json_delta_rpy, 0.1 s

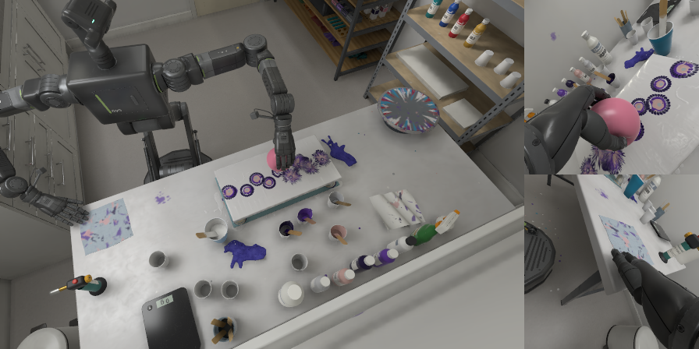R 337 -366 -14, 3 2 -100, 51 86 3, 29, tips 56 104 74, 26 143 97, 4 153 102, -17 145 98, -40 123 85. L 369 562 199, 0 0 -100, -100 10 0, 73, tips 16 -1 124, 21 -88 126, 4 -90 125, -12 -86 122, -28 -85 109. Base. Camera 890 395 1097, -46 9 -89, 19 98 0

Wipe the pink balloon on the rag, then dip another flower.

{"right": {"grip": 0.15}, "left": {"position": {"x": 0.0, "y": 0.0, "z": -8.0}, "grip": 0.60}}
